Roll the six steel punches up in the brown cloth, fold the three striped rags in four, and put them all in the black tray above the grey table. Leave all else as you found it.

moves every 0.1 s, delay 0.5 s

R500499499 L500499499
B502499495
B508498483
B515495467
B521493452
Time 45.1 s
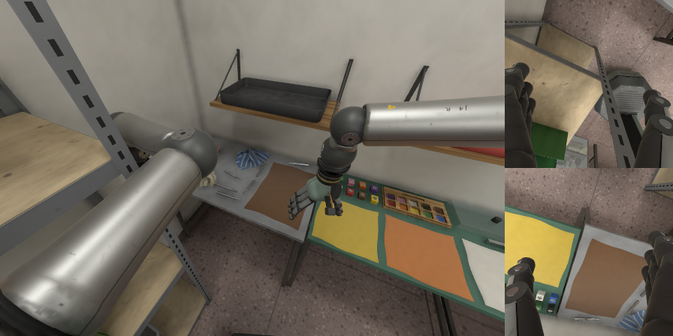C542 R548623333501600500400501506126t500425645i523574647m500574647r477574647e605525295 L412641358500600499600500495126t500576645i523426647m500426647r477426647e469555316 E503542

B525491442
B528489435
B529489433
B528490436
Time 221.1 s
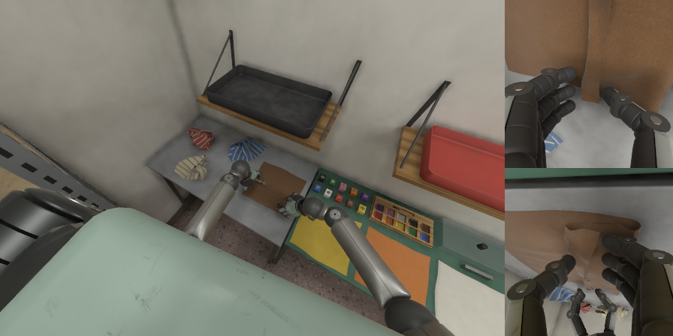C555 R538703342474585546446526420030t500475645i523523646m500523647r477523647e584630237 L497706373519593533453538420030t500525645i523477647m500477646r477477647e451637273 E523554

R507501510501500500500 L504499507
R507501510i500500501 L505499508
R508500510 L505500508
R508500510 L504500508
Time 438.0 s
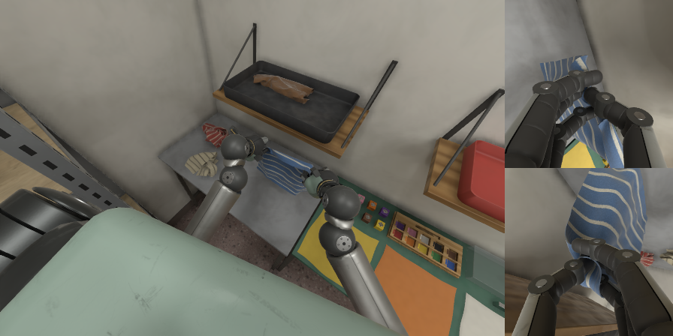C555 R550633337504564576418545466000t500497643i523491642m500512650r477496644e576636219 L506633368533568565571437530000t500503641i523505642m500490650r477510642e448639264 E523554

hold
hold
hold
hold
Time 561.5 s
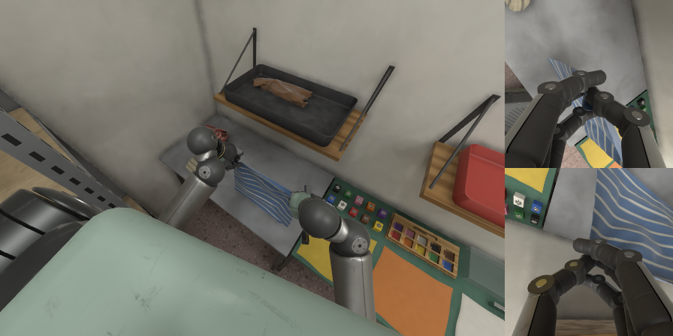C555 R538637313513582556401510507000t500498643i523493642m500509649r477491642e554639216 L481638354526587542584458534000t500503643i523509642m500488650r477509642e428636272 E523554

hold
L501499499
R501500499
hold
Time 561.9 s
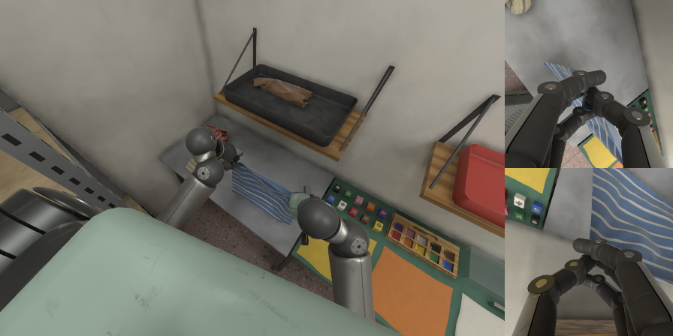C555 R537637313513582556401510508000t500498643i523493642m500509649r477491642e553639216 L481638354526587542584458535000t500503643i523509642m500488650r477509642e427636272 E523554

hold
L500499498
hold
hold
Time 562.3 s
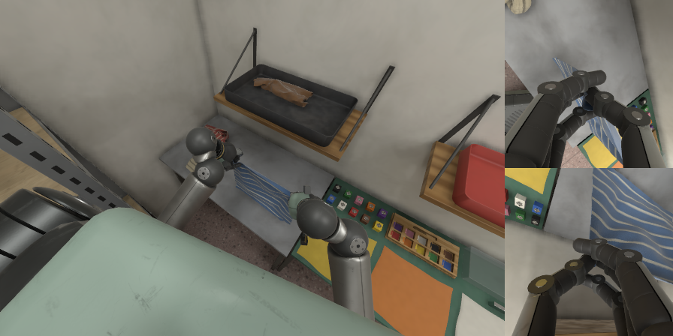C555 R538637313513582556401510508000t500498643i523493642m500509649r477491642e554639217 L481638354526587542584458535000t500503643i523509642m500488650r477509642e428636273 E523554

hold
hold
hold
hold
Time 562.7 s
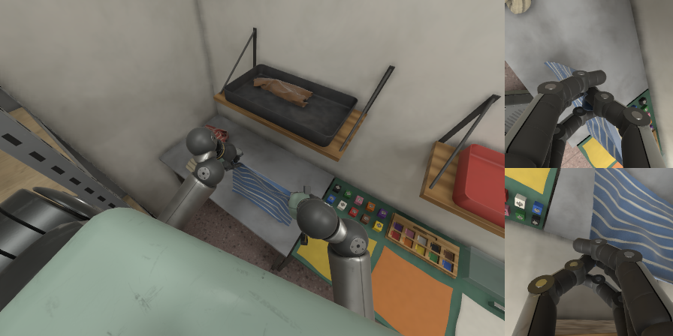C555 R538637313513582556401510508000t500498643i523493642m500509649r477491642e554639217 L481638354526587542584458535000t500503643i523509642m500488650r477509642e428636272 E523554

hold
hold
hold
hold
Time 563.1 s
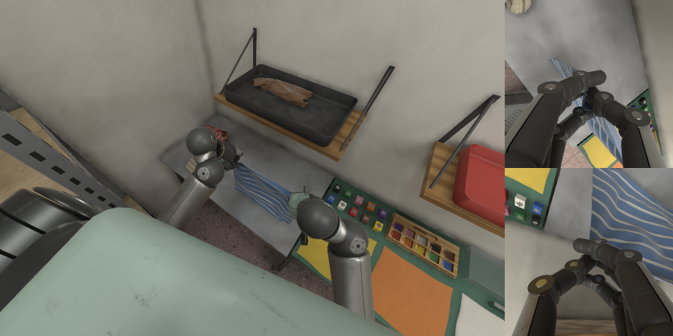C555 R538637313513582556401510508000t500498643i523493642m500509649r477491642e554639217 L481638354526587542584458535000t500503643i523509642m500488650r477509642e428636272 E523554

hold
hold
hold
hold
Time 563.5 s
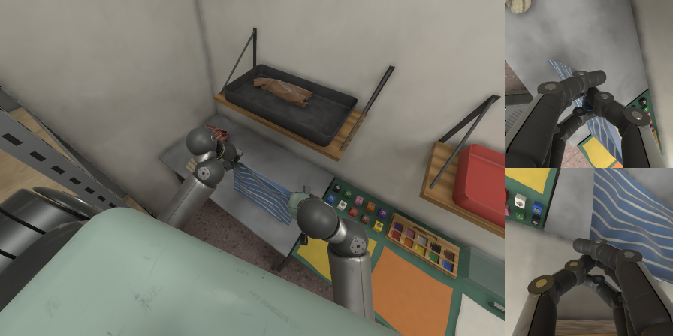C555 R538637313513582556401510508000t500498643i523493642m500509649r477491642e554639217 L481638354526587542584458535000t500503643i523509642m500488650r477509642e428636272 E523554

hold
hold
hold
R501507504499498501500 L501506504499498500500
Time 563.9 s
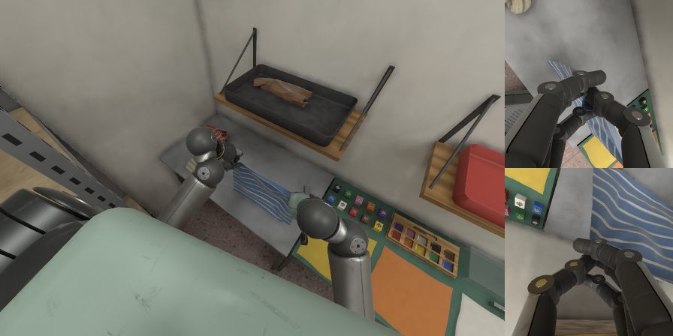C555 R538637313513582556401510508000t500498643i523493642m500509649r477491642e554639217 L481638354526587542584458535000t500503643i523509642m500488650r477509642e428636272 E523554

R503514509499496501500 L503513510499496500500
R504514513499495500500 L504514514499495500500
R505511515499496500500 L504512515498496500500
R504509517500497500500 L504509516
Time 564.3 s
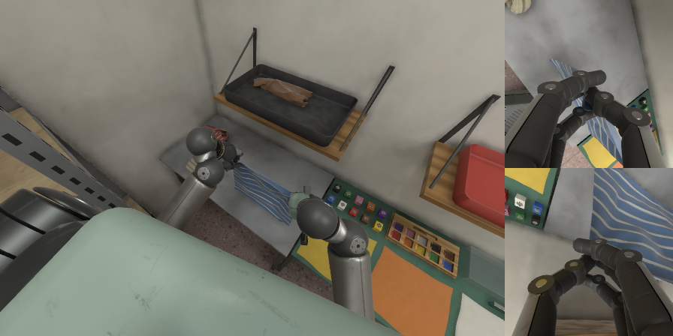C555 R538637313513582556401510508000t500498643i523493642m500509649r477491642e554639217 L481638354526587542584458535000t500503643i523509642m500488650r477509642e428636272 E523554

R503508517500497499500 L503508517499498500500
R505509517 L504508517499498500500
R506510517500498499500 L506509517499499500500
R507511516500497499500 L507510517500499498500
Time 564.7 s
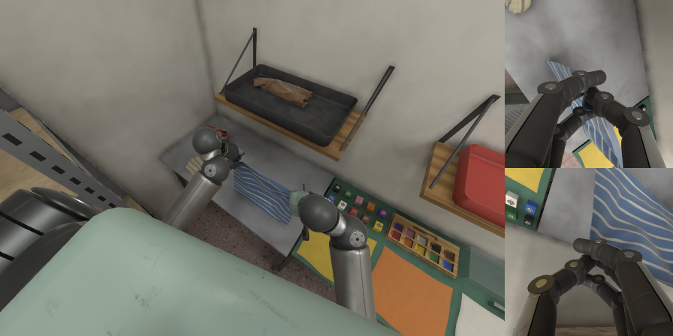C555 R539643319509583555401510502000t500498643i523493642m500509649r477491642e555639219 L482644360524588541581459541000t500503643i523509642m500488650r477509642e433636274 E523554

R508512515 L508512516500499497500
R509512515501498499500 L509512515501499497500
R509512514 L508511513501499497500
R506507508500499499500 L505507508
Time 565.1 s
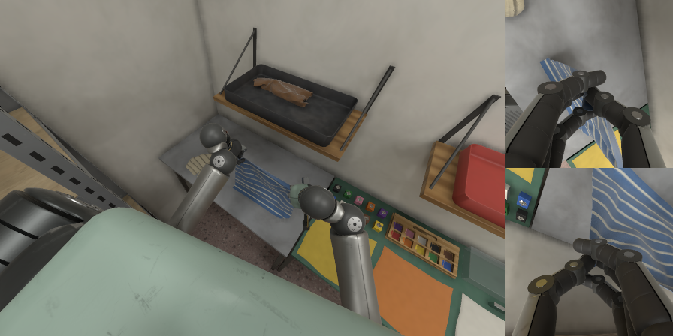C555 R541647327509583555401511498000t500498643i523493642m500509649r477491642e561638225 L484648368523589540580459543000t500503643i523509642m500488650r477509642e442636277 E523554

R501502501
hold
hold
R500499499
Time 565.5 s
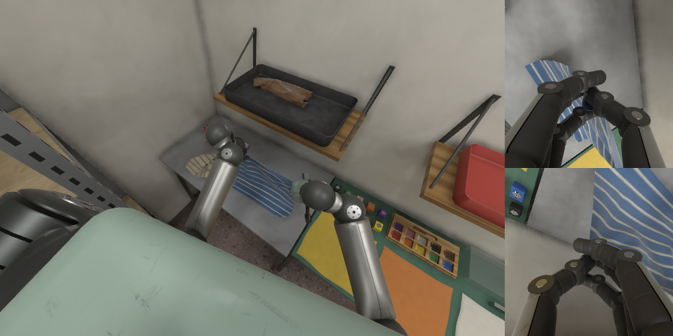C555 R544653334508583555401513495000t500498643i523493642m500509649r477491642e572635231 L488653375527587541578455544000t500503643i523509642m500488650r477509642e459636276 E523554

hold
R502499500 L501499500
R502499500 L501499500
hold
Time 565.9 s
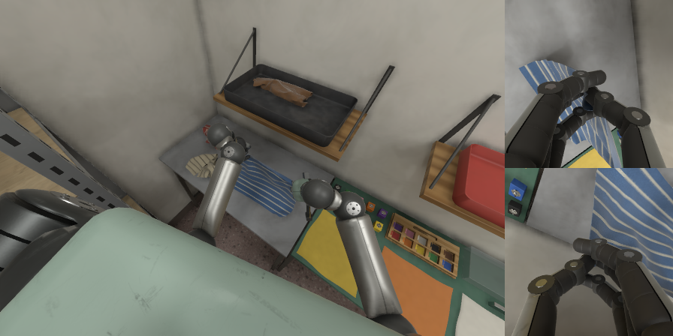C555 R544654335509583555401514495000t500498643i523493642m500509649r477491642e573635231 L488654376527587541577455544000t500503643i523509642m500488650r477509642e461636275 E523554

hold
hold
hold
hold
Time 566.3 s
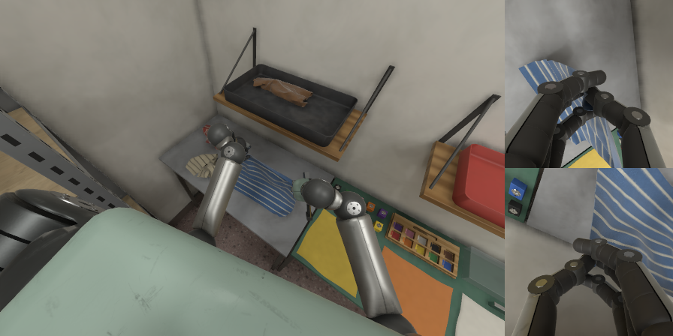C555 R545654335508583555401513495000t500498643i523493642m500509649r477491642e573635231 L488654376527587541578455545000t500503643i523509642m500488650r477509642e460636276 E523554

R503506506500497498500 L502506505494501496500
R507513513500494496500 L504513512488502493500
R510515516499494495500 L507515514486502491500
R510515516499494495500 L507515514486502491500
R509515514499493495500 L506514513486502491500
R508514513499493495500 L504514511487502491500
R507515512500492494500 L503516510488502491500m500521491
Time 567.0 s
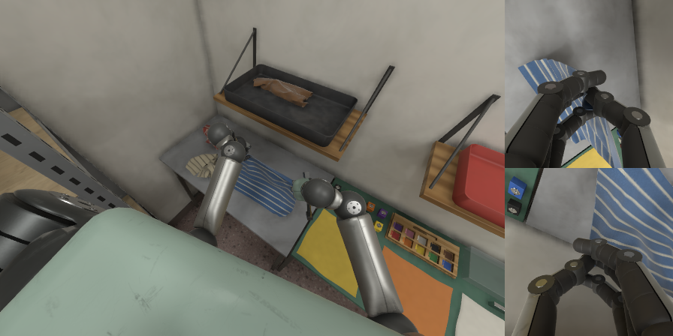C555 R546656338509583555402516492000t500498643i523493642m500509649r477491642e580632235 L489656378531588535576455547000t500503643i523509642m500488650r477509642e467633281 E523554

R506518509499491493500 L503518509488502490500
R505521505499489491500t500514492 L502520506489502489500
R501521501499488490500 L499521501491501490500
R496520493499489490500 L495520493495500495500
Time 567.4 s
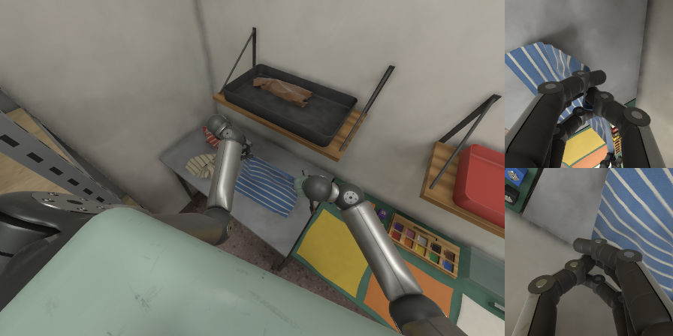C555 R550663344510583555404523482000t500498643i523493642m500509649r477491642e590626241 L492664383544589514572456554000t500503643i523509642m500488650r477509642e474625293 E523554

R491519486499490491500 L490517487498500502500
R488517482499490492500 L487516483499500505500
R487516482499491493500 L486515483500499505500
R488516483499492493500 L487515484499499504500
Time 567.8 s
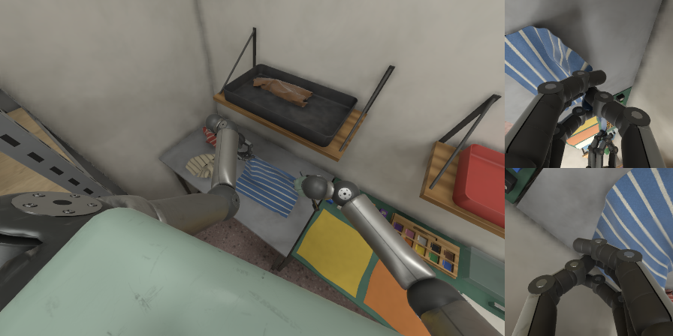C555 R552672348512583555411534468000t500498643i523493642m500510649r477491642e598618247 L494673386558582498566455559000t500503643i523509642m500488650r477508643e476617305 E523554

R489515485500494494500 L489514486498500503500
R490514486500495495500 L489513487498500502500
R490514486500495495500 L489514486499500502500
R490514486500494495500 L489513486499500502500
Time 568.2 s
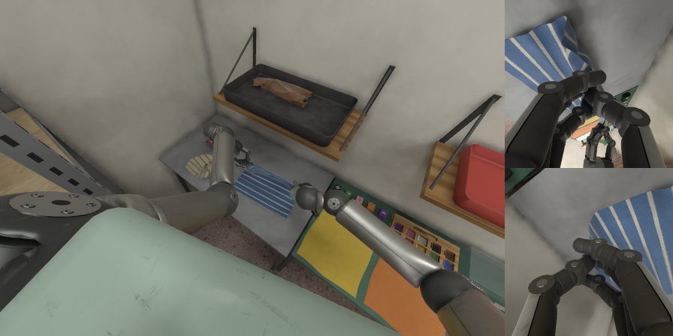C555 R548680343514582556422544455000t500498642i523493642m500510649r477491642e601615249 L490681381556582494567458561000t500503643i523509642m500488650r477508643e475621300 E523554

R491512487500495495500 L490512487498500502500
R494507491500497497500 L494507492
hold
R500500499
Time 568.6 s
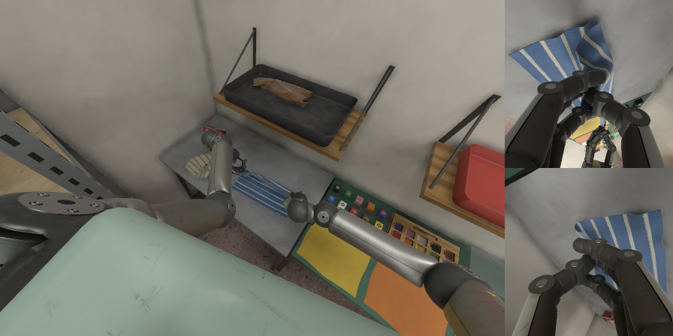C555 R543687336516581557431550448000t500499642i523493642m500510649r477491642e602612253 L485688375553585493569463562000t500503643i523509642m500488650r477508643e473624296 E523554

hold
hold
hold
hold
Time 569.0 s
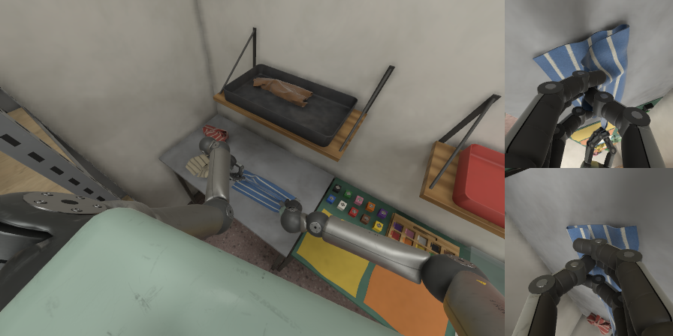C555 R541692332517580558437554444000t500499642i523493642m500510649r477491642e601611255 L482692371551586491569465563000t500503643i523509642m500488650r477508643e472626294 E523554

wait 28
R498504495500498499500 L496504497
R496509492500497497500 L493509494499500501500
R495510491499497496500 L492511492499499501500
R495510491499497496500 L491510493499499501500
R496511491500497496500 L492510493499499501500
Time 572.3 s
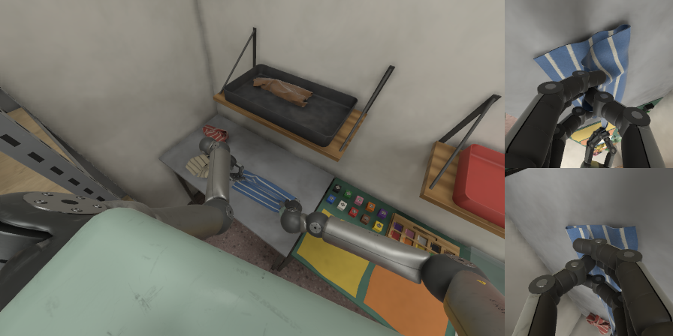C555 R540692332517580558437554444000t500499642i523493642m500510650r477491642e601611255 L482692371551586491570465563000t500503643i523509642m500488650r477508643e472626294 E523554

R497509492500498497500 L492509494
R498506494500499498500 L494505496500500501500
L497501498
hold
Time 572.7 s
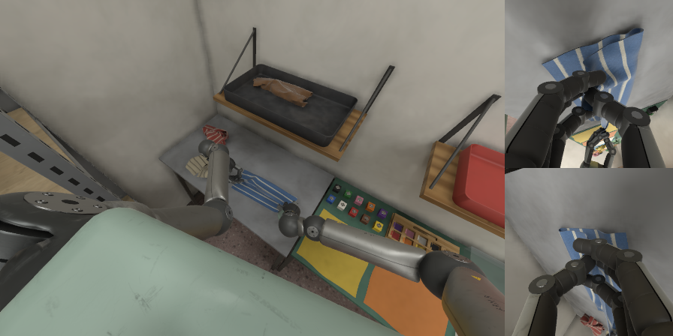C555 R539695329518580558442556441000t500499642i523493642m500510650r477491642e599611258 L480697368550586490569467564000t500503643i523509642m500488650r477508643e472626293 E523554

hold
hold
hold
hold
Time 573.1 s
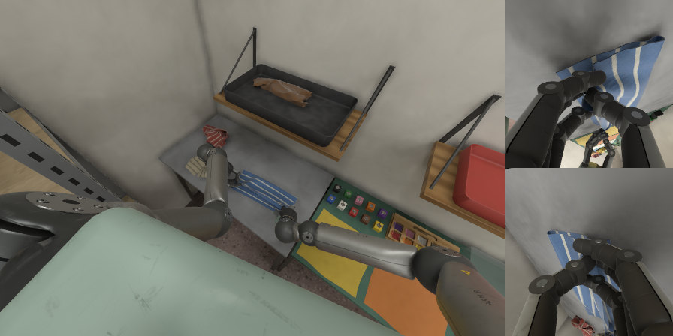C555 R537699327519579559445558440000t500499642i523493642m500510650r477491642e597610260 L477700366549587490570468564000t500503643i523509642m500488650r477507644e471627292 E523554

hold
hold
Rm500480491
hold
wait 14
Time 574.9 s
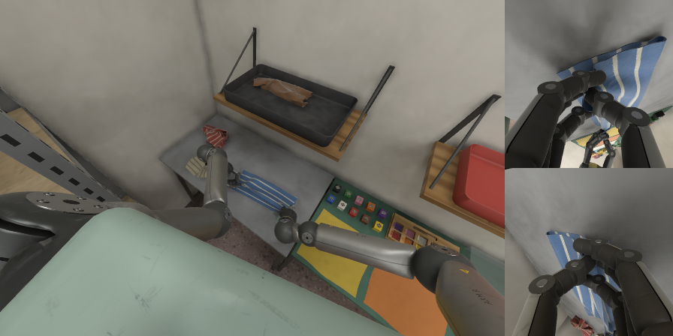C555 R537699327519579559445558440000t500499642i523493642m500510650r477491642e597610260 L477700366549587490570468564000t500503643i523509642m500488650r477507644e471627292 E523554

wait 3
R501499498t500510494i500503502m500484493r500503501 L498498499t500489493i500497501m500517492r500500499
R501498498t500495499i500516504m500497496r500515504 Lt500504499i500484504m500504496r500486502
R501498498t500479502i500526504m500512497r500528504 L497497499t500521502i500475505m500489498r500477503
R500498497t500476502i500530503m500513497r500531503 L497497498t500525502i500472503m500489497r500474502
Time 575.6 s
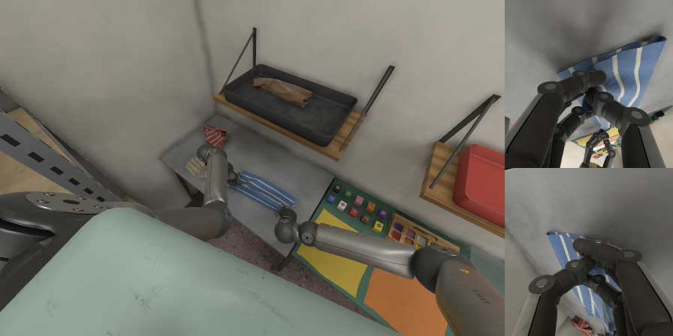C555 R537699327519579559445558440000t500499642i523493642m500510650r477491642e597610260 L477700366549587490570468564000t500503643i523509642m500488650r477507644e471627292 E523554

R498498496t500471503m500516498 L497498496t500526502m500485498r500479500
R497498496t500483502i500514501m500512500r500515501 L497498496t500515501i500484501m500489499r500483500
R497498494t500491500m500507500 L496498495m500493500
R496498493t500498500 L495498494t500502500
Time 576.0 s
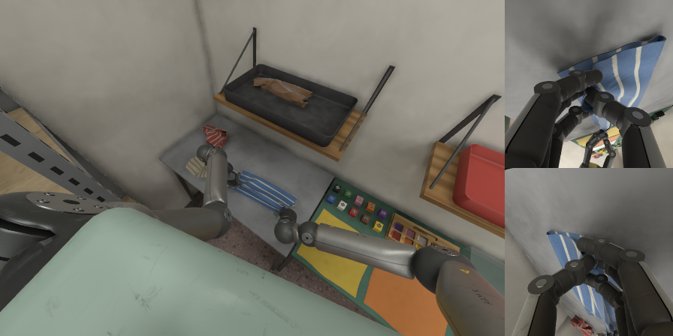C555 R537699327519579559445558440000t500495642i523504645m500512648r477503645e598610259 L477700366549587490570468564002t500507643i523497645m500488648r477496645e471627292 E523554

R496498493 L495498494i500497500
R496498493 L495497494r500499501
R497499493 L495498494
R496498493 L495498494
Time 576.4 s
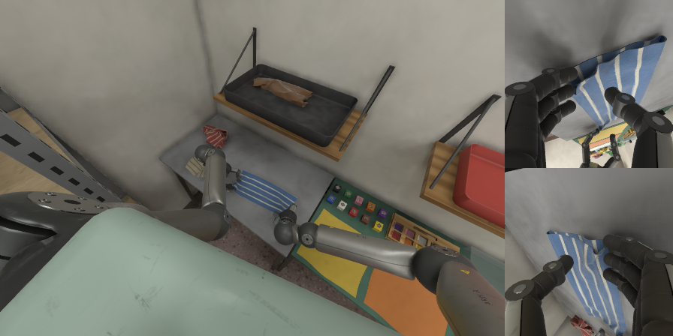C555 R536698325519579558445558440039t500470645i523526647m500527646r477526647e598610259 L475699365549587490570468564039t500529645i523475647m500473646r477474646e470628291 E523554

R496498493 L495497494r500501500
R496497493 L494497493
R496495491 L493495492
R495492488 L492492491
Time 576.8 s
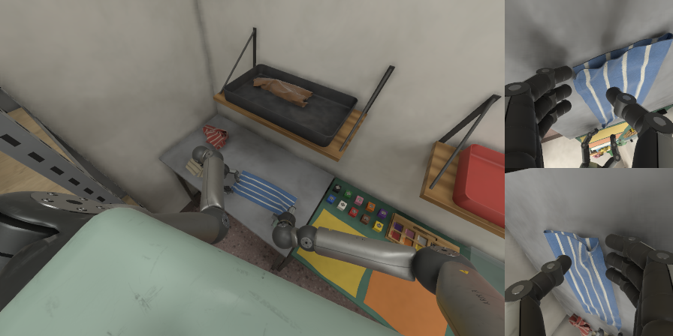C555 R535698322519579558445558440040t500470645i523527647m500528646r477528647e598611259 L473699363549587490570468564040t500530645i523472647m500472647r477471647e469629288 E523554

R494491487 L490490490
R494491488 L491490490
R497494493 L495494494
R499498497 L498498498
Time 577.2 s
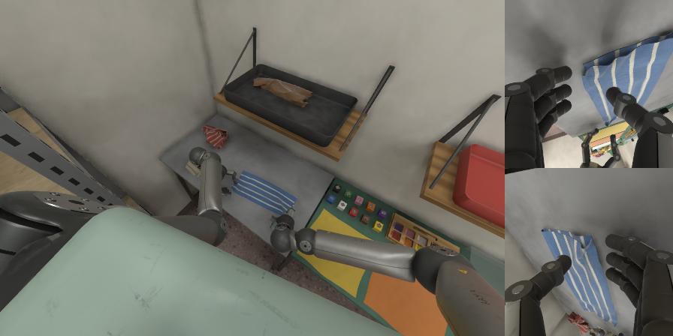C555 R533697319519579558445558440040t500470645i523527647m500528646r477528647e598611259 L470698360549587490570468564040t500530645i523472647m500472647r477472647e467631286 E523554

hold
hold
hold
hold
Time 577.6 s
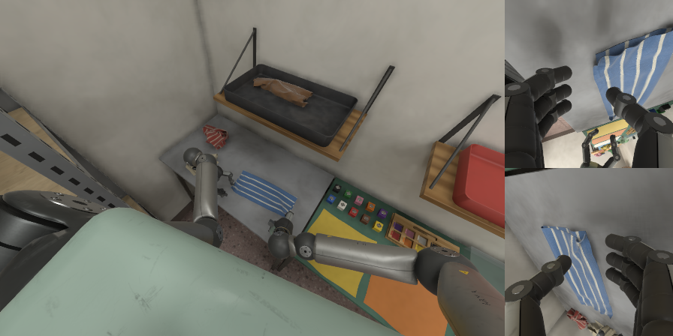C555 R531693315519579559445558440040t500470645i523527647m500528646r477528647e598611259 L467694357549587490570468564040t500530645i523472647m500472647r477472647e465633282 E523554

R499499499
R499499498 L499499498
hold
R500499499 L500499499
hold
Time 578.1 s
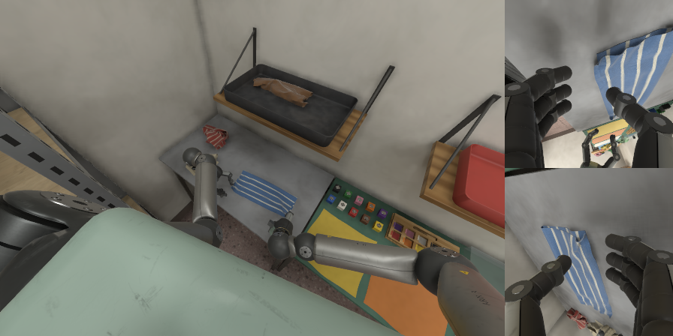C555 R531694315519579558445558440040t500470645i523527647m500528646r477528647e598611259 L467694357549587490570468564040t500530645i523472647m500472647r477472647e465633282 E523554

hold
R501495497500501502500 L507497499503505503500t500503500i500496500m500497500r500497500
R502490494500502503500 L514495499505511505500t500505500i500495500m500495500r500495500
R503488493499503504500 L517494498506514505500
R504489493499503504500 L517495499507513505500
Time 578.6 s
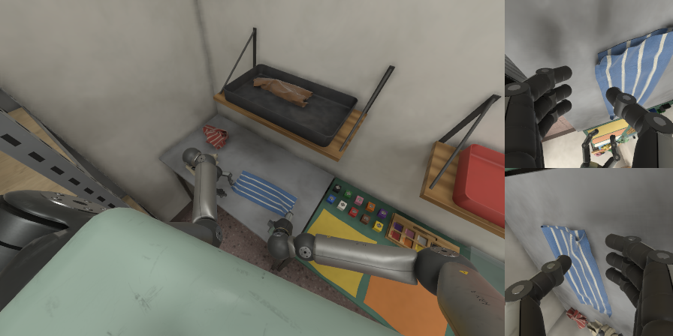C555 R531693314519579558445558440040t500470645i523527647m500528646r477528647e598611259 L467694357549587490570468564040t500530645i523472647m500472647r477472647e465633282 E523554

R503489493500503504500 L517495499507513505500
R503489494500503504500 L517494499507513505500
R503489494500504504500 L515495499507513505500
R503489494500504503500 L515496499507513505500
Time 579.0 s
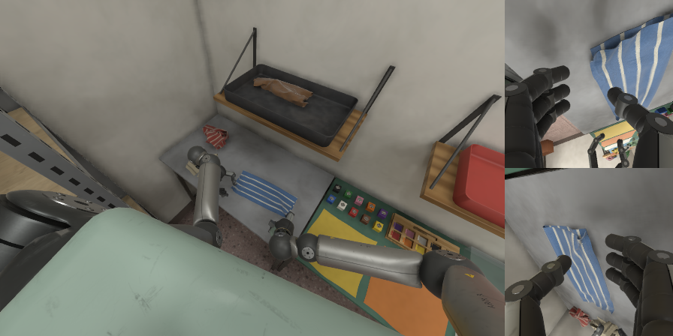C555 R531690313518580557441555441040t500470645i523527647m500528646r477528647e601611255 L471693357542590489579469552047t500533645i523468647m500468647r477468647e465634279 E523554

R503489494500503503500 L516496499506513505500
R503489494500503504500 L516497498506513505500
R504489494500503504500 L517498499506513505500
R504489495500503503500 L519500499505514505500
